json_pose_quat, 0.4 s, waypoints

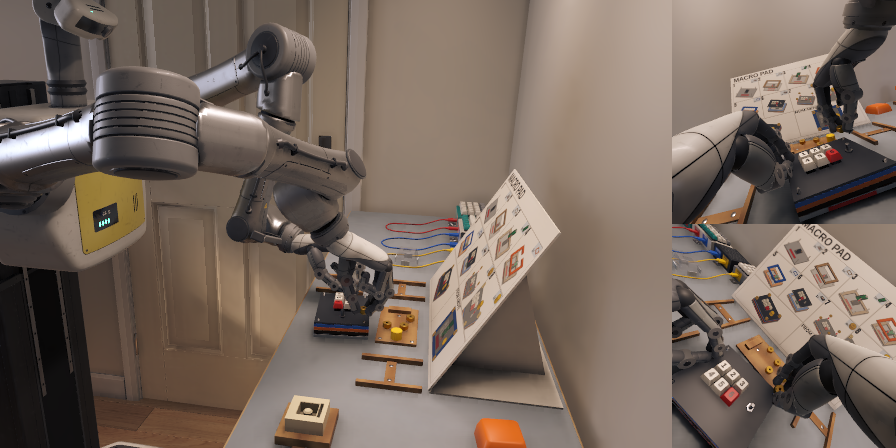R 614 -63 64, -1 0 -100, 95 32 -1, 6, tips 17 39 134, 27 62 136, 7 60 135, -12 47 60. L 568 53 38, 50 -36 -79, -86 -16 -48, 0, tips 19 -49 130, 26 -62 135, 7 -63 136, -11 -44 71. Base. Camera 708 -917 481, -16 94 -30, 98 18 2
{"right": {"position": [0.614, -0.063, 0.064], "rotation": [0.003, -0.585, -0.811, 0.001], "gripper": 0.006, "thumb": [0.017, 0.039, 0.134], "index": [0.027, 0.062, 0.136], "middle": [0.007, 0.060, 0.135], "ring": [-0.012, 0.047, 0.060]}, "left": {"position": [0.568, 0.053, 0.038], "rotation": [0.044, -0.688, 0.647, -0.325], "gripper": 0.000, "thumb": [0.019, -0.049, 0.130], "index": [0.026, -0.062, 0.135], "middle": [0.007, -0.063, 0.136], "ring": [-0.011, -0.044, 0.071]}, "base": [0.000, 0.000, 0.000]}

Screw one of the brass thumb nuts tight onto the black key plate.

{"right": {"position": [0.616, -0.063, 0.063], "rotation": [0.004, -0.585, -0.811, 0.001], "gripper": 0.000, "thumb": [0.019, 0.051, 0.130], "index": [0.024, 0.054, 0.134], "middle": [0.007, 0.057, 0.134], "ring": [-0.011, 0.046, 0.061]}, "left": {"position": [0.570, 0.052, 0.030], "rotation": [0.041, -0.691, 0.648, -0.317], "gripper": 0.040, "thumb": [0.011, -0.006, 0.137]}}
